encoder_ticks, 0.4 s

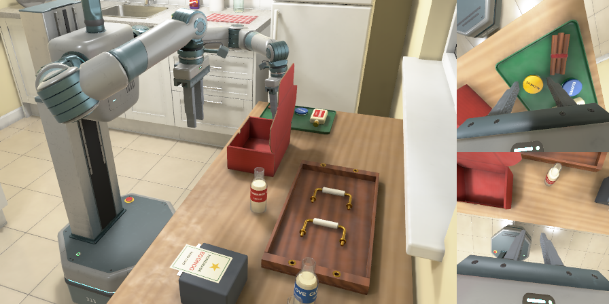R joints 109 47 -83 110 -70 104 -113, 528 -244 231, 0 1 -100, 0 -100 -1, 40. L joints 84 48 -82 98 82 -87 30, 658 287 24, 13 -5 -99, 34 94 0, 76. Torso joints 555. Base. Camera 966 -1162 714, -30 81 -50, 94 34 -1
3286,2582,1106,3304,1249,3235,760,40,3000,2592,1119,3167,2985,1054,2388,76,555,0,0,2048

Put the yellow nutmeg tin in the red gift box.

3286,2582,1106,3304,1249,3235,760,40,2995,2594,1118,3171,2978,1060,2393,76,555,0,0,2048
